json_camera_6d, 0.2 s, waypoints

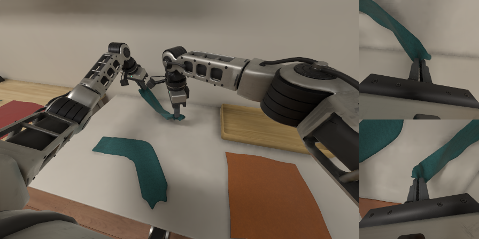R -12 -24 493, 0 72 69, -21 -68 70, 4. L -195 -175 646, 16 40 90, -92 -27 28, 5. Base. Camera 449, 0 -72 -69
{"right": {"position": [-0.012, -0.024, 0.493], "rotation": [-0.977, 0.148, -0.151, -0.211, -0.677, 0.705], "gripper": 0.004}, "left": {"position": [-0.195, -0.175, 0.646], "rotation": [-0.359, 0.875, -0.323, -0.919, -0.272, 0.284], "gripper": 0.005}, "base": [0.000, 0.000, 0.000]}

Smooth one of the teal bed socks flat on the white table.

{"right": {"position": [-0.012, -0.025, 0.493], "rotation": [-0.977, 0.148, -0.151, -0.211, -0.674, 0.708], "gripper": 0.006}, "left": {"position": [-0.195, -0.175, 0.646], "rotation": [-0.360, 0.873, -0.328, -0.919, -0.271, 0.286], "gripper": 0.007}, "base": [0.000, 0.000, 0.000]}
